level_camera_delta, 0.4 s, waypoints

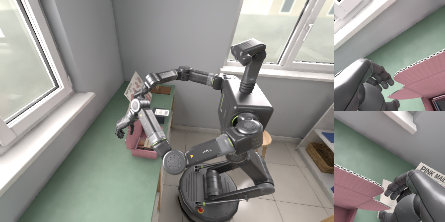R -164 633 885, 6 100 -2, -94 7 34, 30, tips 15 25 124, 21 69 125, 4 70 125, -12 70 122, -27 72 109. L -204 634 613, 6 100 0, 100 -6 3, 29, tips 15 -25 124, 21 -69 126, 4 -69 125, -12 -69 122, -27 -72 109. Base. Camera 1611, 2 61 79, 100 -3 0

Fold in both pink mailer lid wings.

R499546499500500500485t500507500i500491500m500493500r500491500l500491500 L499545499499500499484t500492500i500511500m500508500r500509500l500509500 B500500500
